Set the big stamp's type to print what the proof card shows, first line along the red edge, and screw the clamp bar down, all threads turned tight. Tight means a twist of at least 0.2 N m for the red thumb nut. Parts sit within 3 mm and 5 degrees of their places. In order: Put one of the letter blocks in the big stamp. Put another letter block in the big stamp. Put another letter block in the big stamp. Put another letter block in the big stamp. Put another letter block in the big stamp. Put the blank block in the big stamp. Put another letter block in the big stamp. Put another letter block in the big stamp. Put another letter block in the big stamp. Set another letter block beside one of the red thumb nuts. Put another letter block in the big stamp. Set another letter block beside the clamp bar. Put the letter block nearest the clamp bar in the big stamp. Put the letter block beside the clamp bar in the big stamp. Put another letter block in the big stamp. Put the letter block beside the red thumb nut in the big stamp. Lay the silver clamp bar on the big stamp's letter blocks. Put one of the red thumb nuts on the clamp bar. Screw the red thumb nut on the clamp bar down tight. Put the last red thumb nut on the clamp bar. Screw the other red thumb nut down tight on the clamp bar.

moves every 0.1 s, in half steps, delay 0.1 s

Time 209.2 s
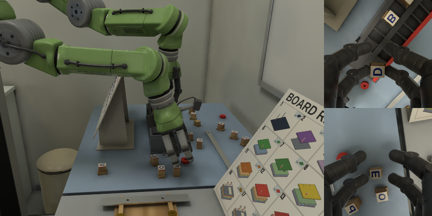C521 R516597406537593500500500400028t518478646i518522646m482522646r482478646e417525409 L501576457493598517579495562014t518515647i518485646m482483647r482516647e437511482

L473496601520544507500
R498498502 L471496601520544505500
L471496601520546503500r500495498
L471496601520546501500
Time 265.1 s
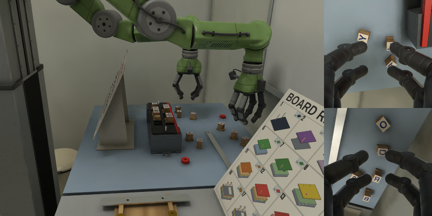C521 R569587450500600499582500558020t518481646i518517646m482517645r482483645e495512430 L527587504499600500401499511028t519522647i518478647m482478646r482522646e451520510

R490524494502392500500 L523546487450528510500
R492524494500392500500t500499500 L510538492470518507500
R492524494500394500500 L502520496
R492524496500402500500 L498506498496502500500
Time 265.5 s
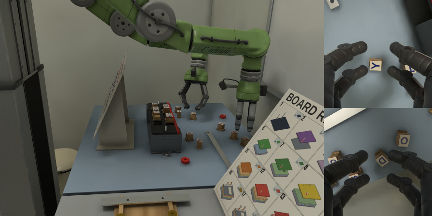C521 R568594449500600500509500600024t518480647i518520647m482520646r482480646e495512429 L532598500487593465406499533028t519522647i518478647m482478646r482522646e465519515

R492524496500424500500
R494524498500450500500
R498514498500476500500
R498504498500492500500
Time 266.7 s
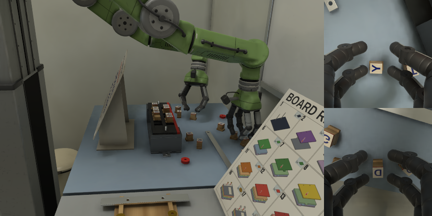C521 R567599448499600500460499592025t518480647i518520647m482520646r482479646e496511429 L532598500488593464406500533028t519522647i518478647m482478646r482522646e465519515

hold
hold
R498510498500502498500
R500524500500504498500
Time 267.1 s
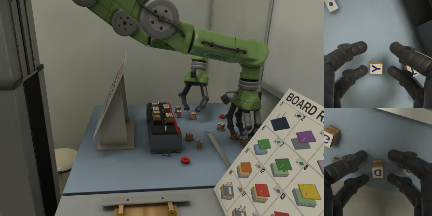C521 R567599448499600500460500592025t518480647i518520647m482520646r482479646e496511429 L532598499488593464406500533028t519522647i518478647m482478646r482522646e465519515

R500526500
R498518500
L498500500
R496500498
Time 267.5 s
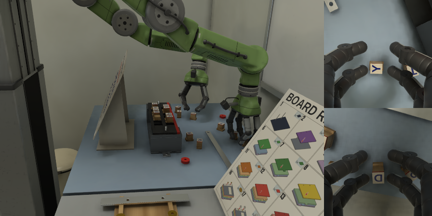C521 R567605448500600500462500592025t518480647i518520647m482520646r482479646e500507430 L532598499488593464406500533028t519522647i518478647m482478646r482522646e465519515

hold
hold
L498498500
hold
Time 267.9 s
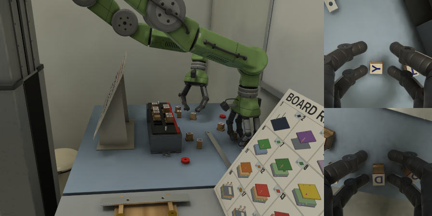C521 R567605448500600500462500592025t518480647i518520647m482520646r482479646e500507430 L532598499488593464406500533028t519522647i518478647m482478646r482522646e465519515

Rt500505500i500495500m500496500r500504500
hold
Ri500495500m500496500r500504500
Rt500502499i500496499m500497499r500503499
Rt500507497i500489496m500489496r500511496
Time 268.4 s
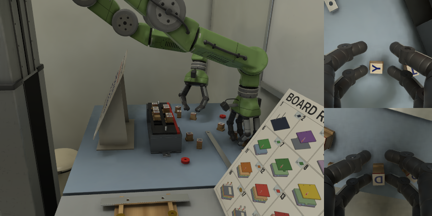C521 R567605448500600500462500592016t518484647i518516647m482516646r482483646e500507430 L532598499488593464406500533028t519522647i518478647m482478646r482522646e465519515

Rt500501500i500498500m500499500r500501500
R496482500500494500500t500504499i500494498m500493498r500507498
R496456498500484500500t500506498i500491496m500487495r500513495
R488430491500462498500t500497502i500505502m500500501r500501501
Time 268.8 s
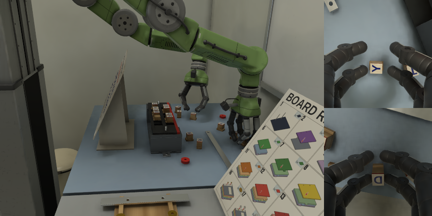C521 R567602449500600500459500591004t518489645i518509644m482514646r482485646e497510430 L532598499488593464406500533028t519522647i518478647m482478646r482522646e465519515

R479414483500438498500t500495502i500508503
R465414472500420500500
R454424460498408502500
R442446449498404502500
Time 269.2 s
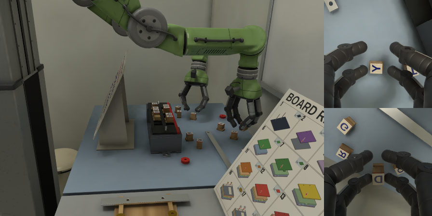C521 R563586445501600501423501564012t518486646i518514646m482516647r482484647e485519425 L532598499488593464406500533028t519522647i518478647m482478646r482522646e465519515

R436468443500400502500
R435484441500400502500m500498499
R435492441498400502500
R433498441498400502500r500502499
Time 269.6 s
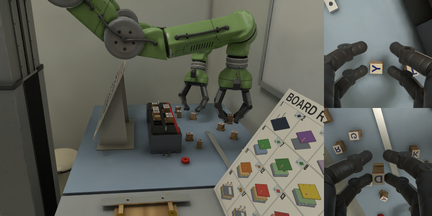C521 R550579433501600501400501499013t518486646i518514646m482516647r482484647e471524419 L532598499487593464406500533028t519522647i518478647m482478646r482522646e465519515

R433500439498398502500
R433502441498398502500m500498499
R433504441498400502500
R431512439500402502500r500502499
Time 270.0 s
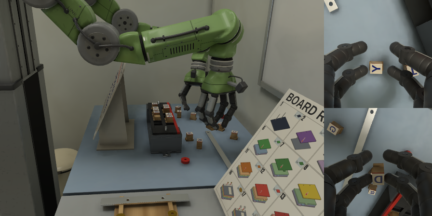C521 R538579422500600501420501440013t518486646i518514646m482516647r482485647e461526416 L532598499488593464406500533028t519522647i518478647m482478646r482522646e465519515

R431522439500404502500
R438540445500410500500m500497499
R450560458498416500500
R467568473498434500500
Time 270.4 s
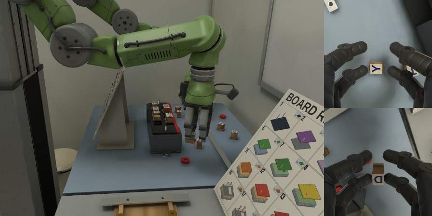C521 R523586409500600501484501401013t518486646i518514646m482515647r482485647e445527413 L532598499488593464406500533028t519522647i518478647m482478646r482522646e465519515

R483560487498458500500r500503499
R494540496500478500500
hold
hold
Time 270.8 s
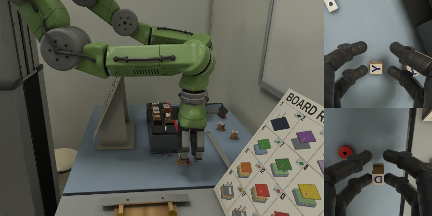C521 R520597407499600500512500401013t518486646i518514646m482515646r482485647e444528413 L532598499488593464406500533028t519522647i518478647m482478646r482522646e465519515

R498498500m500497500
hold
R498504500500500498500 L498506500
R498512500500500494500 L502520500
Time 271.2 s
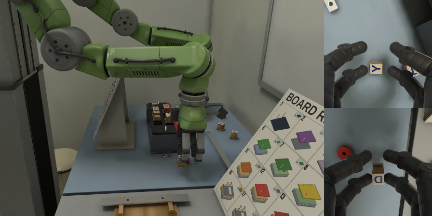C521 R520597407499600500511500401013t518486646i518514646m482515647r482485647e444528413 L532598499488593464406500533028t519522647i518478647m482478646r482522646e465519515

R498522500500500494500 L502526502
R498528500 L502522502
R498526500m500496498r500504499 L500514500
R498520500
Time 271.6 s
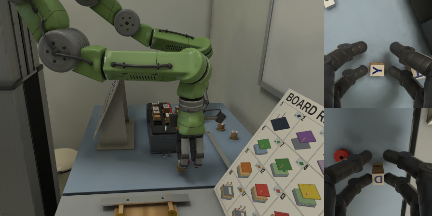C521 R520601406502600500511500401013t518486646i518514646m482515647r482485647e443529413 L532602500487593464406500533028t519522647i518478647m482478646r482522646e467519515

R498512500
hold
hold
R498500502
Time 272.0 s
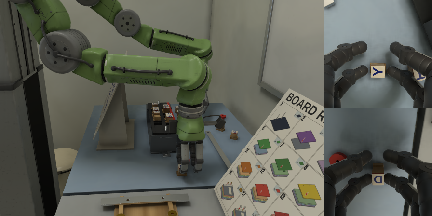C521 R520604406502600500511500401013t518486646i518514646m482515647r482485647e443530413 L532603499488593464406500533028t519522647i518478647m482478646r482522646e467519515

hold
hold
hold
hold
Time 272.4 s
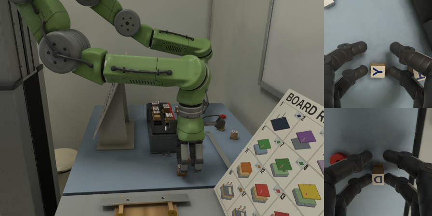C521 R520604407502600500511500401013t518486646i518514646m482515647r482485647e443530413 L532603499488593464406500533028t519522647i518478647m482478646r482522646e467519515

R500500500
hold
hold
Rr500505499
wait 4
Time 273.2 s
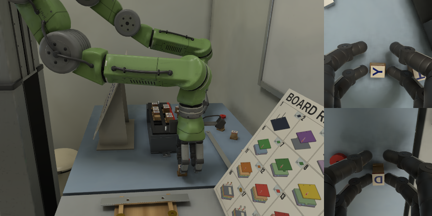C521 R520605407502600500512500401013t518486646i518514646m482515647r482486647e443530413 L532603499488593464406500533028t519522647i518478647m482478646r482522646e467519515

hold
Rm500496499
hold
hold
Rr500504498
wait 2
Rt500494500i500506500m500502499r500497499 Lt500494500i500506500m500504500r500495500
Rt500493500i500507500m500504499r500495499
Rm500505499r500494499 Lt500495500m500504500r500495500
Rm500504500r500495500 Lt500498499i500502499m500501500r500499500
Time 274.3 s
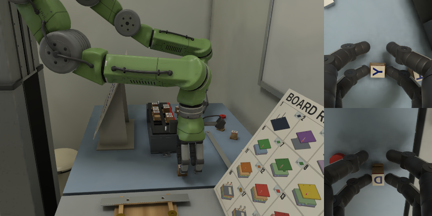C521 R520605407502600500512500401025t518479646i518520646m482518646r482482645e443530413 L532603499488593464406500533017t519517647i518483647m482482646r482517647e467519515

Rm500503501r500497501 Lt500495498i500507497m500506498r500493498
Lt500499500i500501500m500503500r500499500
Lt500501501
Lr500499500
R498492500 L496482500
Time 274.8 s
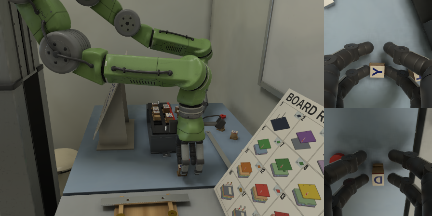C521 R520605407502600500512500401027t518479646i518521646m482521647r482478646e443530413 L532603499488593464406500533013t519515646i518486646m482483647r482517647e467519515

R498482500 L496454500500496498500m500503500
R502468500500508500500 L490424490500492496500
R506454502500524502500 L479400475498486496500r500498500
R518454503500552502500 L462400452498480496500m500503499r500497500
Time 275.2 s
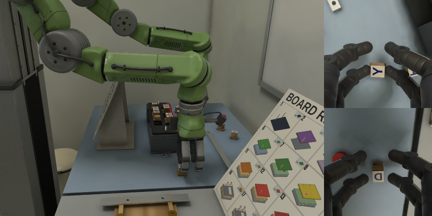C521 R521600407502600500507500400027t518479646i518521646m482521647r482478646e443529413 L531592498491593464404502529015t519516647i518485647m482483647r482517647e459519514

R534468505500582504500 L445420428498476496500m500503499
R544482506502604506500 L432448409498476498500e409506480
R544490508504612506500e538500498 L426470399496474498500m500503499r500496499e407512486
R540492506504614506500 L425486395496474496500r500496498
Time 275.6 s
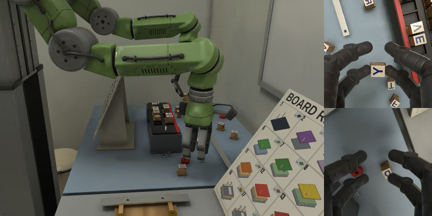C521 R527594408499600500458500409027t518479646i518521646m482521647r482478646e450529413 L522578485500593463401506515015t519516647i518485647m482484647r482517648e445519511

R538492506506614504500 L421492392496474494500m500504499
R536492506506614502500 L420496396498476496500
R532494507506614502500 L424498401498480496500
R534492507506614500500 L439506419498486496500m500504498
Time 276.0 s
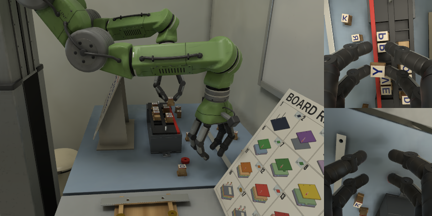C521 R535593409498600505405500469027t518479646i518521646m482521647r482478646e459528412 L507576464510593464400509497015t519516647i518485647m482484647r482516647e427520511

R534494505506612498500 L460520448496490498500r500496498
R536494506506612498500 L481524475m500504498
R538494508506614496500 L492514494r500495499
R540494508504614494500 Lr500495499
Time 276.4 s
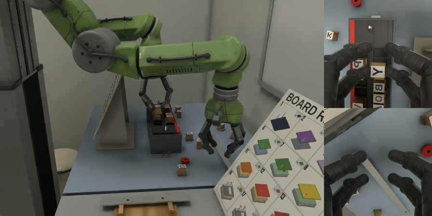C521 R544592410505599509417499556027t518479646i518521646m482521647r482478646e464529411 L498579452514592464401511489015t519516647i518485647m482484647r482516646e423521514

R540494510504614494500 L496500500500500500500m500505499
R558490513502598494500
R583488516502568496500
R605486519500536498500 Lr500495498
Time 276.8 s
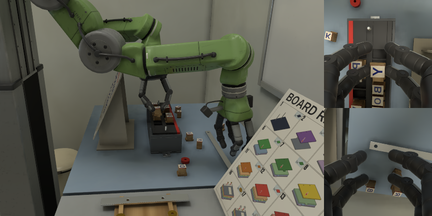C521 R555591412514599504477500597027t518479646i518521646m482521647r482478646e472527413 L498579452514592464401511489015t519516647i518485647m482484647r482516647e423521514

R617484519500516498500 Lm500505498
R607484519500504498500 Lr500494498
R583486516 L498498502
R548490510
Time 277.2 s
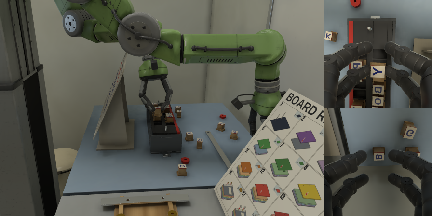C521 R578589416514599502488499599027t518479646i518521646m482521647r482478646e494514414 L498580452514592464401511489015t519516647i518485647m482484647r482516647e423521514

R518492505 Lm500506498
hold
hold
hold
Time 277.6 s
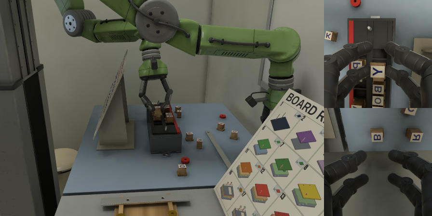C521 R583588417515599502488499599027t518479646i518521646m482521647r482478646e497512414 L498579452514592464401511489015t519516647i518485647m482484647r482516647e422521514

hold
hold
L500500502r500493499
R498498500 L500500502
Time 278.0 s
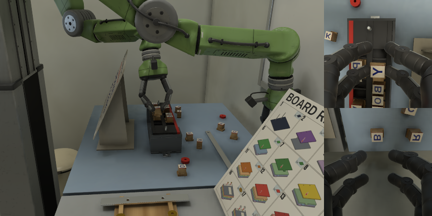C521 R583588417515599502487499599027t518479646i518521646m482521647r482478646e497512414 L498579452514592464401511489015t519516647i518485647m482484647r482516647e423521514

hold
L498500500m500507498r500493498
hold
L498502500r500493497
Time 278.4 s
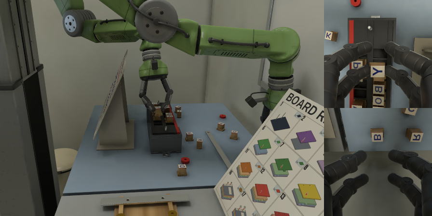C521 R583588417515599502487499599027t518479646i518521646m482521647r482478646e497512414 L498580452514592464401511489015t519516647i518485647m482484647r482516647e423521514

L498512500502502502500
L498524498
L498524498502502502500
L498518500
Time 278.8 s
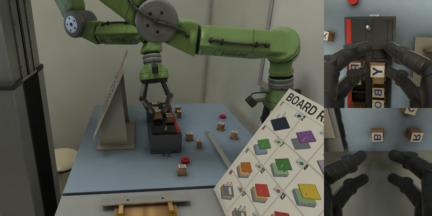C521 R583588417515599502487499599027t518479646i518521646m482521647r482478646e497512414 L498584452512593465401509490015t519516647i518485647m482484647r482516647e424521513

L498512500
L498508502m500508498
L494502502r500493497
L494502502
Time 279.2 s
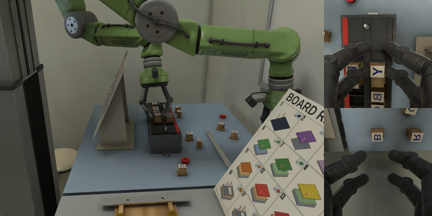C521 R583588417515599502487499599027t518479646i518521646m482521647r482478646e497512414 L498586452512593465401509490015t519516647i518485647m482484647r482516647e424522513

L498504500500500504500m500508497
L504506500500500510500
hold
hold
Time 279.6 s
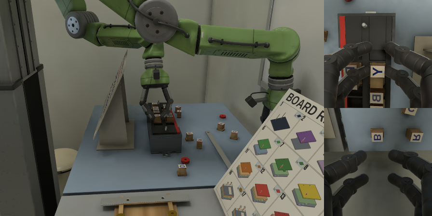C521 R583588417515599502487499599027t518479646i518521646m482521647r482478646e497512414 L498587452508593465401505490015t519516647i518485647m482484647r482516647e426522512

hold
hold
hold
hold
L496498502
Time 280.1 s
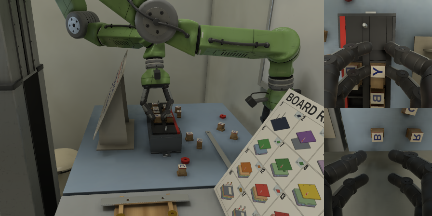C521 R583588417515599502487499599027t518479646i518521646m482521647r482478646e497512414 L498587452508593465401505490015t519516647i518485647m482484647r482516647e426522512

Lm500508497
hold
hold
Lt500505500i500495500m500503497r500497497
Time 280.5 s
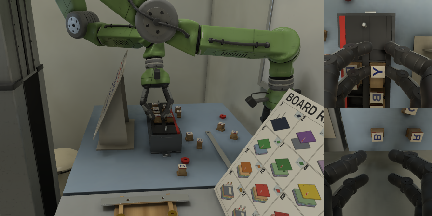C521 R583588417515599502487499599027t518479646i518521646m482521647r482478646e497512414 L498587452508593465401505490015t519516647i518485647m482484647r482516647e426522512

Lm500502497r500498497
Lm500501498r500499498
Lm500501499
Lm500501500r500499500
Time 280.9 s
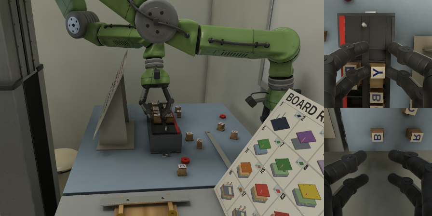C521 R583588417515599502487499599027t518479646i518521646m482521647r482478646e497512414 L498587452508593465401505490024t519520647i518481647m482483645r482517645e426522512

Lm500500501r500500499
L498496500m500499501r500501500
L498490500
L498480500m500499500r500502501
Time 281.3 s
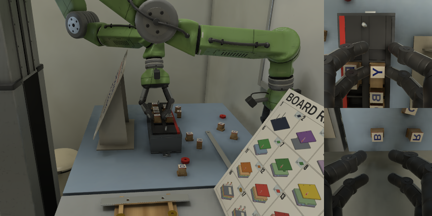C521 R583588417515599502487499599027t518479646i518521646m482521647r482478646e497512414 L498586452508593465401505490024t519521647i518480647m482482646r482517645e426522512

L498466500m500498501r500502502
L497460518504500502500
L494470554512500505500r500501501
L488486586522500505500m500499500
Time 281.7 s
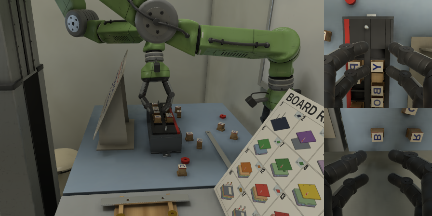C521 R583588417515599502487499599027t518479646i518521646m482521647r482478646e497512414 L498580453508594466401505490024t519521647i518480647m482481647r482520647e425520512

L487502604532500505500
L487514608536502508500
L487518606534502507500
Re502496500 L488516596530500507500e492504500
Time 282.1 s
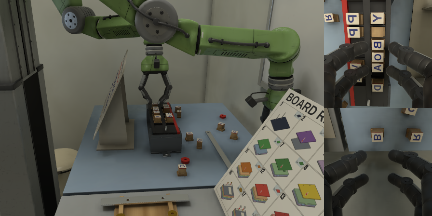C521 R583588417515599502487499599027t518479646i518521646m482521647r482478646e497512414 L495581475503599487400502492024t519521647i518480647m482480647r482520647e422518513

L489512576522500505500
L492508548514500503500
L495504524
hold
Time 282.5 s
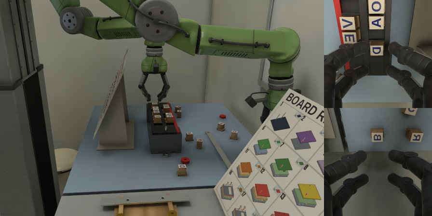C521 R583588417515599502487499599027t518479646i518521646m482521647r482478646e497511414 L494583489500600499400500492024t519521647i518480647m482480647r482520647e420518514

hold
hold
hold
hold
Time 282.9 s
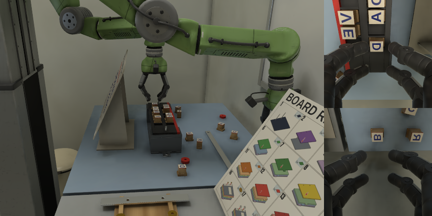C521 R583588417515599502487499599027t518479646i518521646m482521647r482478646e497511414 L494583490500600500400500492024t519521647i518480647m482480647r482520647e420518514

R498502500
R498512500e502512500 L498498500e502510498
R496522500e502524500 Le502520498
R496530500e500534500 Le502526498
R498530500e502532500 Le504524498
